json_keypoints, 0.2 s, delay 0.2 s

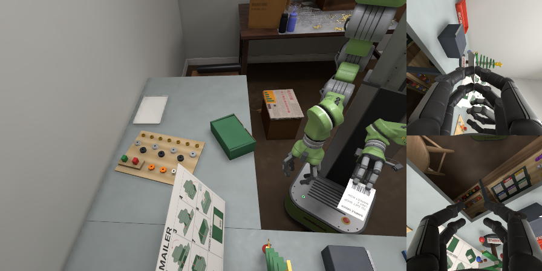R 494 -173 154, 17 0 -98, 1 100 0, 35, tips 18 -25 147, 18 25 147, -18 25 147, -18 -25 147. L 421 9 167, 99 4 -15, 15 0 99, 0, tips 19 5 146, 18 -5 145, -18 -5 145, -18 6 145. Base. Camera 1007 -117 852, -49 -48 -73, -63 77 -8
{"right": {"points": [472.8, -172.3, 272.3, 493.5, -200.0, 154.2, 493.9, -145.4, 154.1], "thumb": [18.1, -25.2, 146.6], "index": [18.4, 25.4, 146.7], "middle": [-18.4, 25.4, 146.8], "ring": [-18.4, -25.5, 146.8]}, "left": {"points": [302.0, 3.3, 184.7, 422.0, 8.6, 176.9, 419.1, 8.5, 157.1], "thumb": [18.8, 5.5, 145.7], "index": [18.4, -5.1, 145.3], "middle": [-18.4, -5.0, 145.0], "ring": [-18.4, 5.7, 145.4]}, "base": [0.0, 0.0, 0.000]}

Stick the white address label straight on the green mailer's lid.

{"right": {"points": [473.0, -172.3, 272.2, 493.6, -199.8, 154.1, 494.1, -145.5, 154.0], "thumb": [18.1, -25.4, 146.7], "index": [18.4, 25.1, 146.8], "middle": [-18.4, 25.1, 146.9], "ring": [-18.4, -25.5, 147.2]}, "left": {"points": [282.6, -14.1, 185.2, 402.5, -14.0, 174.3, 399.1, -14.0, 154.6], "thumb": [18.7, -9.7, 137.7], "index": [18.4, 16.1, 133.0], "middle": [-18.4, 14.6, 134.2], "ring": [-18.4, -15.6, 133.6]}}
